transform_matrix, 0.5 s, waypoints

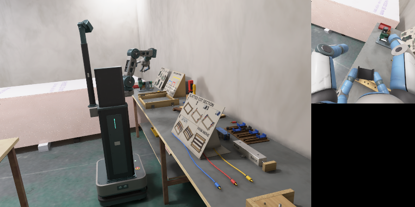R 451 -378 358, 76 25 -60, -7 -88 -47, 94, tips 0 -62 157, 93 0 158, 0 51 158, -32 0 158. Base. Camera -2032 41 597, 95 -21 -25, -23 -97 -7
matrix: 0.647 -0.074 0.759 0.451 -0.398 -0.882 0.253 -0.378 0.651 -0.465 -0.600 0.358; gripper: 0.094; thumb: 0.000 -0.062 0.157; index: 0.093 0.000 0.158; middle: 0.000 0.051 0.158; ring: -0.032 0.000 0.158
base: 0.000 0.000 0.000

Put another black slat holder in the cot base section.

matrix: 0.646 -0.074 0.760 0.451 -0.398 -0.882 0.253 -0.378 0.651 -0.466 -0.599 0.359; gripper: 0.079; middle: 0.000 0.032 0.154; ring: -0.021 0.000 0.154
base: 0.056 0.000 -0.001
